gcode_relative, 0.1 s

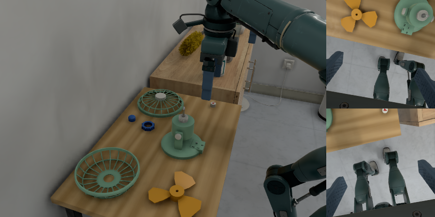R 405 -96 333, 0 0 -100, 0 -100 0, 110. L 470 245 312, 0 0 -100, 0 -100 0, 110. Base. Camera 382 843 633, 28 -78 -56, -94 -34 1

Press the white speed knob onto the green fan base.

M100 (base) 26.9 9.7 -1.2
